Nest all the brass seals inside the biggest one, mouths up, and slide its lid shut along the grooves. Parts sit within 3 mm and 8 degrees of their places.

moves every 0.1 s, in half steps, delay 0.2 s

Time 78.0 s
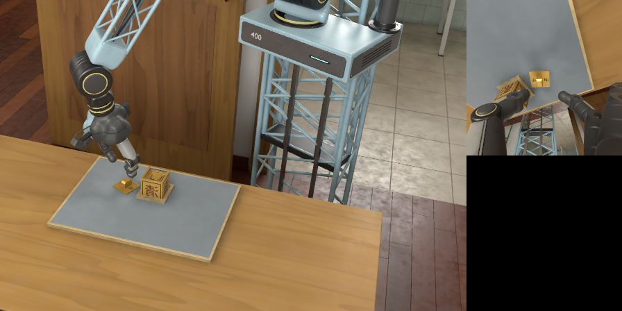C534 R442732575518597518429500570054t500460676i530622659m500538678r470622659e492571585

hold
hold
R500502500t500503500i500502498m500498501r500503497
R501504498t500507500m500495501
R504510498t500510500m500491501
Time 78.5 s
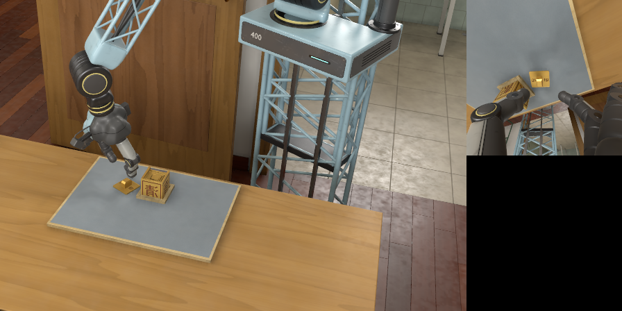C534 R442732575518597518429500570054t500460676i530622659m500538678r470622659e493571585

R505514496500502500500t500512500m500489500r500503497
R505516496t500511500m500488500
R505518496t500507498i500502498m500489497r500502498
R505520496500502500500t500501500i500503497m500499500r500504497
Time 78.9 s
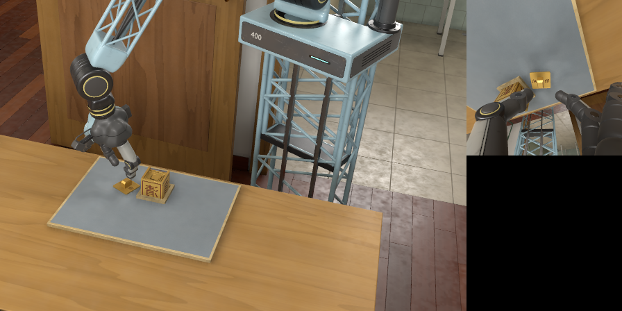C534 R443734575518597518429500571035t500470676i530621660m500529678r470621660e492573584

R505520496t500502500m500499500
R504520495t500507498i500503498m500489497r500502498
R502520497t500517494i500499500m500474490r500497503
R503518500500502500500t500501500i500504496m500500501r500501499
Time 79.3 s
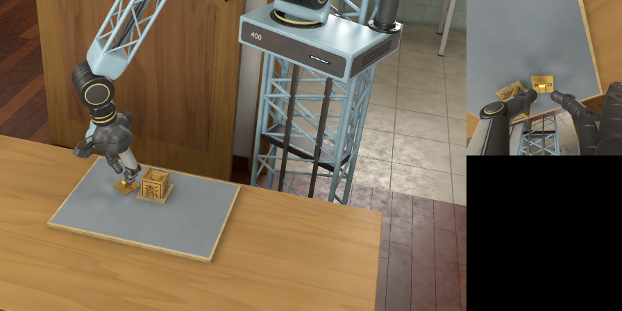C534 R444738574518597518430500571025t500474676i530621661m500523678r470623658e491576582

R502516501
R501510498t500492504m500516506
R500506500t500494502m500508502
R500502500t500497501m500502500
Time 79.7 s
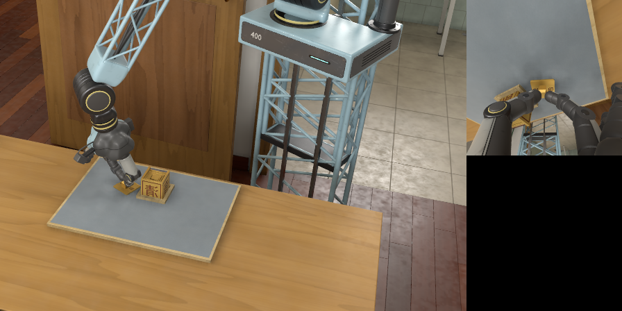C534 R445742573519597518431500572015t500479675i530624658m500518677r470624658e490578581

Rt500499500
hold
hold
R500500500t500504500m500496500
Rt500505500m500495500
